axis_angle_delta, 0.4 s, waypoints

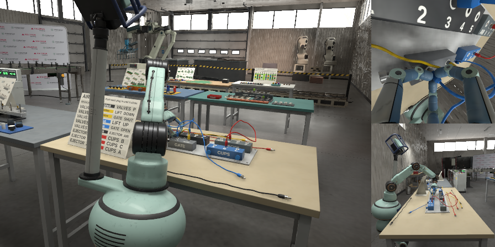R 453 130 72, -16 -64 -75, -30 -69 66, 9, tips 0 -9 130, 13 4 133, -13 7 133. Base. Camera -810 -482 510, 88 39 -25, 41 -91 3

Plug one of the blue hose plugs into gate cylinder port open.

position: 0.0 0.0 -0.2; rotation: -0.14 -0.27 0.95 0.4; gripper: 2.8; thumb: 0.0 -1.3 0.2; index: 0.6 0.8 -0.1; middle: -0.6 0.4 -0.1
base: -0.1 0.0 0.0
